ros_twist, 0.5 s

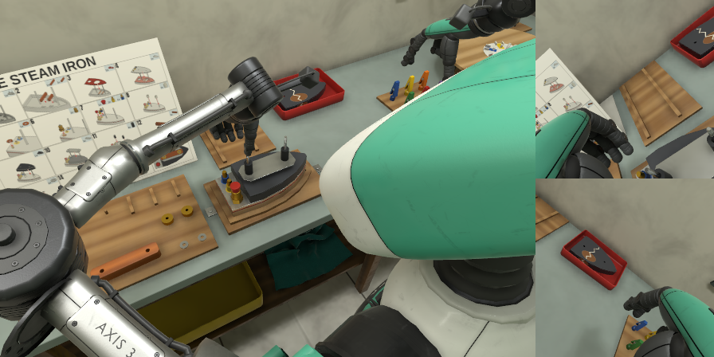R 380 -420 242, 1 0 -100, 98 -20 1, 96, tips 15 -12 123, 24 106 124, 6 106 125, -10 40 66, -21 40 59. L 518 -41 178, 2 0 -100, -98 20 -2, 35, tips 15 -22 125, 21 -72 126, 4 -72 126, -13 -72 122, -27 -74 110. Base. Camera 73 240 655, 53 -40 -75, -63 -78 -2

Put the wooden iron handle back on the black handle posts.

right_twist: {linear: {x: 0.000, y: 0.000, z: 0.000}, angular: {x: 0.00, y: 0.00, z: 0.00}}
right_gripper: {position: 0.096}
right_thumb: {thumb_x: 0.000, thumb_y: 0.000, thumb_z: 0.000}
right_index: {index_x: 0.000, index_y: 0.000, index_z: 0.000}
right_middle: {middle_x: 0.000, middle_y: 0.000, middle_z: 0.000}
right_ring: {ring_x: 0.000, ring_y: 0.000, ring_z: 0.000}
right_little: {little_x: 0.000, little_y: 0.000, little_z: 0.000}
left_twist: {linear: {x: 0.006, y: 0.201, z: -0.036}, angular: {x: 0.00, y: 0.00, z: 0.00}}
left_gripper: {position: 0.038}
left_thumb: {thumb_x: 0.000, thumb_y: 0.002, thumb_z: 0.000}
left_index: {index_x: 0.000, index_y: -0.002, index_z: 0.000}
left_middle: {middle_x: 0.000, middle_y: -0.002, middle_z: 0.000}
left_ring: {ring_x: 0.000, ring_y: -0.004, ring_z: 0.000}
left_little: {little_x: 0.000, little_y: -0.003, little_z: 0.000}
cmd_vel: {linear: {x: 0.000, y: 0.000}, angular: {z: 0.000}}
